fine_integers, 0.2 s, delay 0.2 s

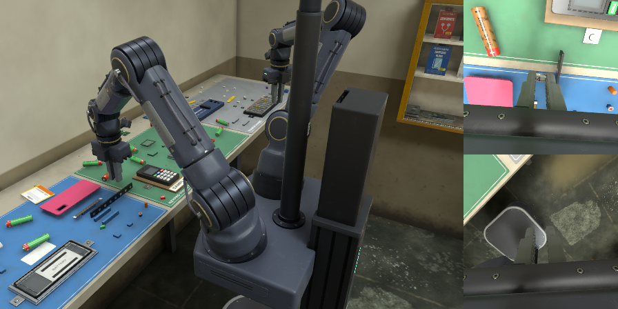R 202 -468 1024, 0 0 -100, -57 -82 0, 15. L 504 85 903, 0 0 -100, -100 -2 0, 13. Base. Camera -263 790 1535, 40 -77 -49, -89 -46 1
20164,-46837,102407,-29941,9424,17,1507,50440,8471,90350,22447,-21975,15,1309,0,0,0

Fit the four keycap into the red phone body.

20156,-46918,102371,-29935,9421,15,1507,45637,-1938,92471,27568,-15100,17,1152,3,2,0
